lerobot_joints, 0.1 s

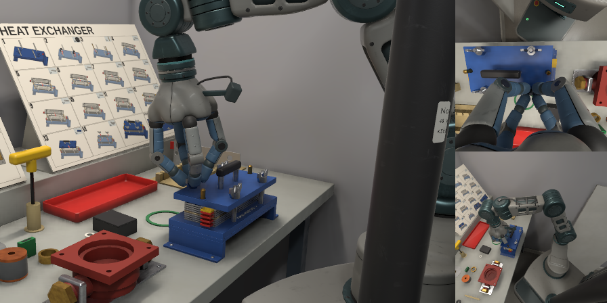R joints 57 -111 24 82 10 83 -35, 391 156 107, -8 -15 -98, 19 97 -17, 12, tips 0 -15 156, 16 0 156, 0 16 156, -16 0 156. Torso joints 526. Base. Camera -356 491 369, 85 -45 -26, -46 -89 5
{"j1.pos": 57.0, "j2.pos": -110.7, "j3.pos": 24.5, "j4.pos": 82.2, "j5.pos": 10.5, "j6.pos": 83.1, "j7.pos": -35.1, "grip.pos": 8, "thumb_x.pos": 0.0, "thumb_y.pos": -15.3, "thumb_z.pos": 156.0, "index_x.pos": 15.7, "index_y.pos": 0.0, "index_z.pos": 155.8, "middle_x.pos": 0.0, "middle_y.pos": 15.7, "middle_z.pos": 156.2, "ring_x.pos": -15.6, "ring_y.pos": 0.0, "ring_z.pos": 156.1, "t1.pos": 526.2, "forward.pos": 0.0, "left.pos": 0.0, "turn_left.pos": 0.0}

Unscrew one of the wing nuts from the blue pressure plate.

{"j1.pos": 57.2, "j2.pos": -110.7, "j3.pos": 24.4, "j4.pos": 82.2, "j5.pos": 10.3, "j6.pos": 83.1, "j7.pos": -35.0, "grip.pos": 10, "thumb_x.pos": 0.0, "thumb_y.pos": -17.9, "thumb_z.pos": 157.9, "index_x.pos": 17.3, "index_y.pos": 0.0, "index_z.pos": 157.6, "middle_x.pos": 0.0, "middle_y.pos": 17.9, "middle_z.pos": 157.7, "ring_x.pos": -18.0, "ring_y.pos": 0.0, "ring_z.pos": 157.6, "t1.pos": 526.1, "forward.pos": 0.0, "left.pos": 0.0, "turn_left.pos": 0.0}
